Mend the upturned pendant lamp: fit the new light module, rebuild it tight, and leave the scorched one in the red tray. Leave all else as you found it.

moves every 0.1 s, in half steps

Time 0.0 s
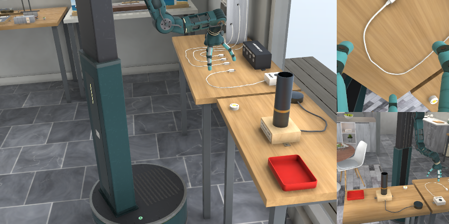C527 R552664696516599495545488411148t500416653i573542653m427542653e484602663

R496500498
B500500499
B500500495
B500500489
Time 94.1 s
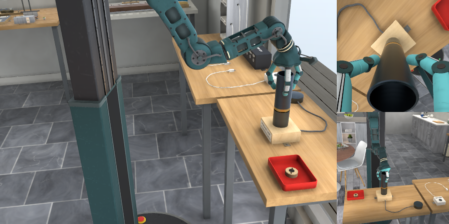C527 R596640559500600500408501462055t500464652i532518652m469518652e516598541

R500502500499412502500t500498500i501501500m498501500
R500502500500390500500i501501500
R500502500500386500500
R501502498500384500500t500499500
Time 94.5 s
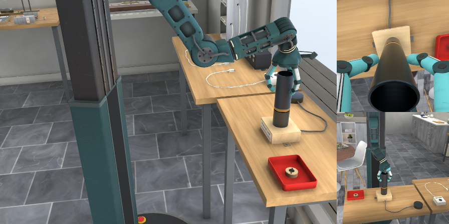C527 R596640559500600499455499411059t500462653i533519652m468519652e523595538

R503502499502384501500
R502502501502386501500t500499500m499501500
R502500501502394501500t500503500i498499501m501499501
R502500501500432500500t500505500i496498501m503498501
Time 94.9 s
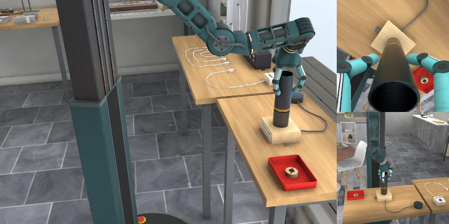C527 R596640559500600500534500406059t500462653i533519652m467519652e536585538

R502502501500482500500i496498500
R500504500500542500500t500503499m503498499
R501504498500588500500t500505498i493496497m508495497
R498504499500610500500
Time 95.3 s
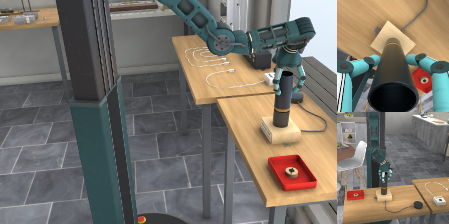C527 R597640559500600500515500401054t500465652i531518653m469518652e533588538

R498502499500616500500i493496498
R498502499501616498500t500505499
R497502501501616498500
R497502501500614500500
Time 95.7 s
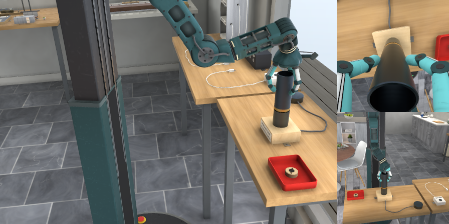C527 R596640558500600500437500423053t500465652i530518652m469518652e521596539

R499502502500606500500t500504499i495497499m505497499
R499502502499568497500t500501500i498499500m502499500
R499502502499520497500t500499500i501500500m499500500
R497502501498458499500t500498500m499501500
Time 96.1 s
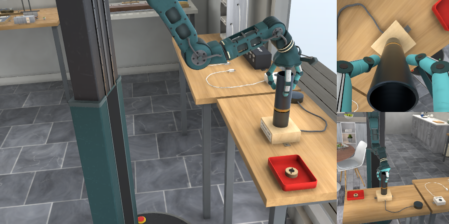C527 R596640558501600501408501462055t500465652i531518653m469518652e516598541

R497502501497412501500t500498500i501501500m498501500
R501502498500390500500i501501500
R503502499500386500500t500499500
R504502500500384500500
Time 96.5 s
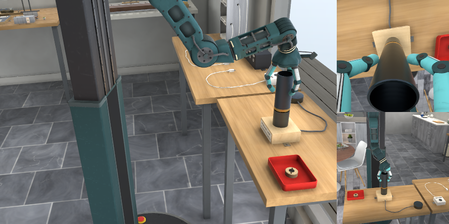C527 R596640558500600500455500411059t500462652i533519653m467519652e523595538

R502502501500384500500
R502502501500386500500
R502502501500396500500t500503500i497498500m502499500
R502500501502434501500t500502499i497498499m503498499
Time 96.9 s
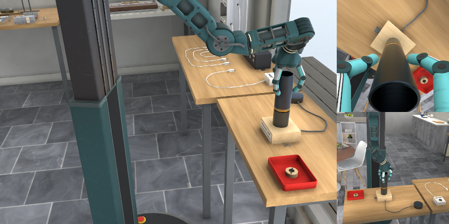C527 R596640559501600500534499406059t500462653i533519653m467519652e536585538

R500500500502482501500t500506499i493496498m507496498
R501502498500542500500t500506499i492495498m508495498
R501502498498588499500m508495498
R498502499500610500500
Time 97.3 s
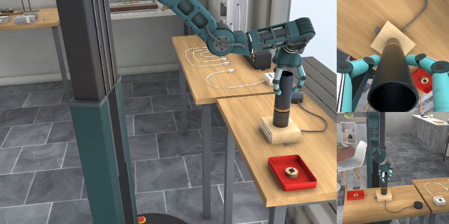C527 R596640559500600500514500401054t500465652i530517652m469518652e533588538

R498502499500614500500
R500504500500616500500
R498504499500616500500
R497502501501614498500
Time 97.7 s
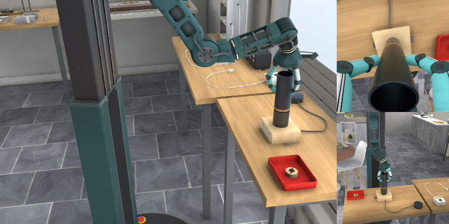C527 R597640558499600500437500423053t500465652i530518652m469518652e521596539

R497502501501606498500t500504499i495497499m505497499
R499502502500568500500t500501500i498499500m502499500
R499502502498518499500t500499500i501500500m499500500
R497504501497458501500m499501500
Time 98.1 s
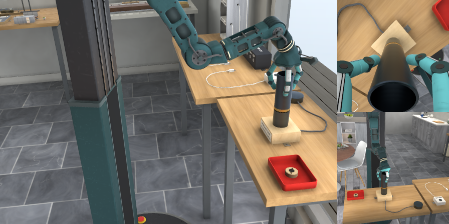C527 R597640558500600501408501461055t500465653i531518653m469518653e516598541

R497504501497412501500t500498500i501501500m498501500
R501502498500390500500t500498500i502501500m498501500
R503502499502386501500
R503502499502386501500
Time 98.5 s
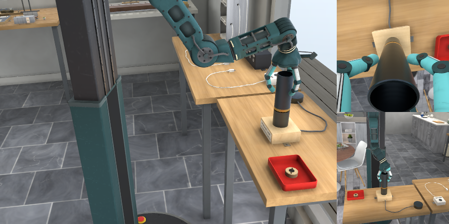C527 R596640558500600500455500411060t500462653i533519653m467519652e523595538

R503502499500386500500
R502502501501386498500t500499500
R502500501500394500500t500503500i497498500m502499500
R502500501500432500500t500502499i497498499
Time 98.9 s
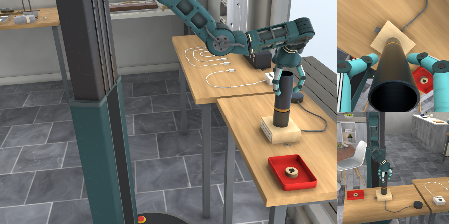C527 R596640559501600500534500406060t500462653i533519653m467519652e536585538

R502502501500482500500t500506499i493496498m507496499
R500504500500542500500t500503500i497498500m503498500
R500502500500588500500t500503500i496498499m504498499
R498502499502610501500t500505499i493496498m508495498
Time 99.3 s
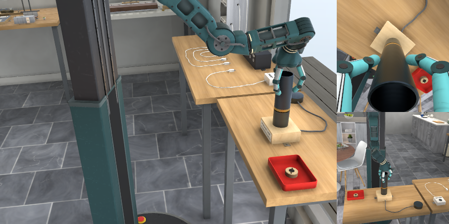C527 R597640559500600500515499401055t500465652i531518652m468518653e533588538

R498504499502616501500
R498504499500616500500
R497504501498616499500m507496498
R497504501499614497500
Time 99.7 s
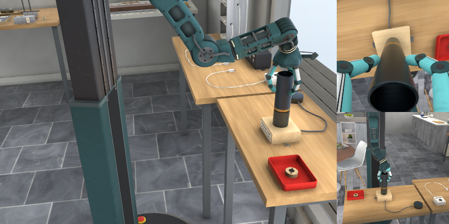C527 R596640558499600500437499422053t500465652i530517652m469518652e521596539

R499502502501606498500
R499502502501568498500
R499502502498528499500
hold
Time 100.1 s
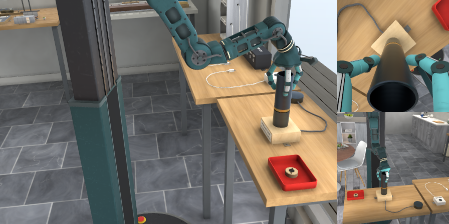C527 R596640558500600501407501463054t500465652i530518652m470518652e516598541

R499502502500500500500
hold
hold
Rt500504499i495497499m505497499
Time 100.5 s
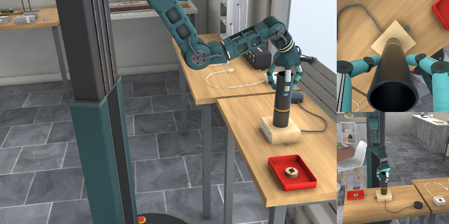C527 R596640558500600501407501463054t500465652i530518652m470518652e516598541

R499502502500492500500t500501500i498499500m502499500
R499502502499454502500t500499500i501500500m499500500
R497504501499412502500t500499500i501501500m499501500
R501504498500390500500t500498500i501501500m498501500
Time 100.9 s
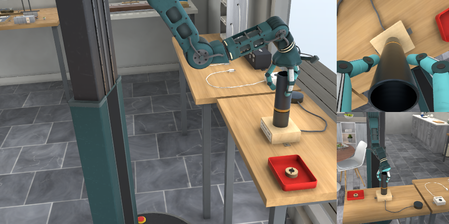C527 R596640559499600500423499436056t500463653i532519652m469518653e519597540

R503502499501386498500t500498500i501501500m497502500
R503502499501384498500m498501500
R503502499500384500500
R503502499500386500500
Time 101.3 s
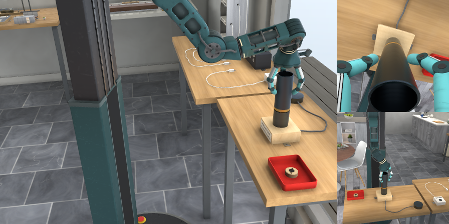C527 R596641558500600499495499400060t500462653i533519653m467519653e529591538

R502500501502394501500t500503500i497499500m503498500
R502500501502432501500t500502499
R502502501500482500500t500506498i493496498m507496498
R500504500500542500500t500506499i492496498m508495498
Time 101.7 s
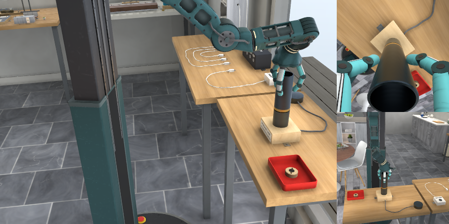C527 R596640559500600500543500410055t500464652i531518652m469518653e538584539

R500502500500588500500t500506499i492496498
R498502499500610500500m508495498
R498502499500616500500
R499502502500616500500
